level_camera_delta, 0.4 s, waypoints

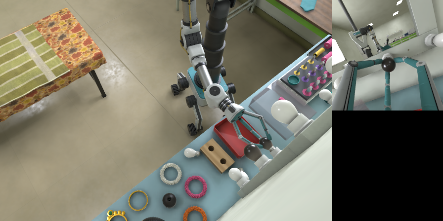R 356 989 376, 62 0 -78, -46 81 -37, 37, tips 0 -23 199, 25 13 199, -21 12 199. Base. Camera 1194, -3 88 47, 100 4 0

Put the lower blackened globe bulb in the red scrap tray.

R474506536510498503486t500509498i488492496m509493497 B500500500
